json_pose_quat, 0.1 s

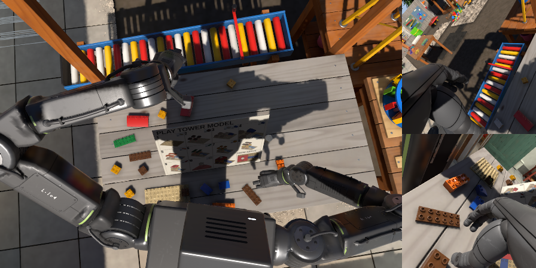R 212 -230 840, -3 -4 -100, -29 96 -3, 42, tips 13 12 104, 20 67 105, 5 67 105, -8 34 56, -18 32 50. L 439 129 1303, 0 0 -100, -98 20 1, 81, tips 13 10 103, 18 -89 104, 3 -90 105, -11 -90 102, -24 -88 86. Base. Camera 192 45 1933, 17 1 -98, 11 -99 1
{"right": {"position": [0.212, -0.230, 0.840], "rotation": [0.018, 0.145, -0.989, 0.019], "gripper": 0.042, "thumb": [0.013, 0.012, 0.104], "index": [0.020, 0.067, 0.105], "middle": [0.005, 0.067, 0.105], "ring": [-0.008, 0.034, 0.056], "little": [-0.018, 0.032, 0.050]}, "left": {"position": [0.439, 0.129, 1.303], "rotation": [0.001, 0.634, -0.774, -0.003], "gripper": 0.081, "thumb": [0.013, 0.010, 0.103], "index": [0.018, -0.089, 0.104], "middle": [0.003, -0.090, 0.105], "ring": [-0.011, -0.090, 0.102], "little": [-0.024, -0.088, 0.086]}, "base": [0.000, 0.000, 0.000]}

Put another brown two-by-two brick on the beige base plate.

{"right": {"position": [0.216, -0.258, 0.826], "rotation": [0.005, 0.129, -0.992, 0.004], "thumb": [0.013, 0.011, 0.104], "ring": [-0.009, 0.034, 0.055]}, "left": {"position": [0.440, 0.129, 1.302]}}
